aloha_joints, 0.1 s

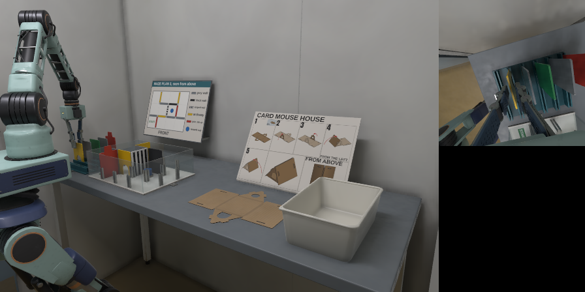R joints -49 32 -3 102 3 46 -45, 366 361 113, -1 0 -100, 100 0 -1, 19. Torso joints 354. Base. Camera -366 -1081 427, 77 60 -23, 61 -79 -2
[-0.863, 0.562, -0.055, 1.788, 0.045, 0.797, -0.787, 0.14, 0.354, 0.000, 0.000, 0.000]

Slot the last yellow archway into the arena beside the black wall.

[-0.861, 0.573, -0.052, 1.799, 0.045, 0.772, -0.787, 0.14, 0.354, 0.000, 0.000, 0.000]
